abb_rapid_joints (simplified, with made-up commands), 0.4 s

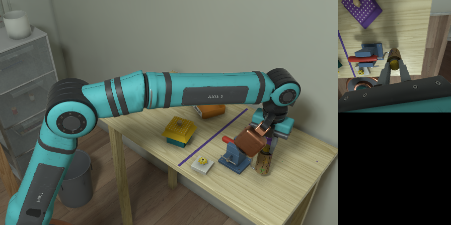R joints 23 21 76 0 84 133, 803 -312 139, 0 0 -100, 41 -91 0, 23. Camera 120 -799 902, 43 65 -62, 83 -56 -1
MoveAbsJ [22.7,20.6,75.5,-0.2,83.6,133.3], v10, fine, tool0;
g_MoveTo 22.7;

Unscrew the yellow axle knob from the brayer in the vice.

MoveAbsJ [22.8,20.6,75.4,0.0,83.7,76.2], v10, fine, tool0;
g_MoveTo 14.5;
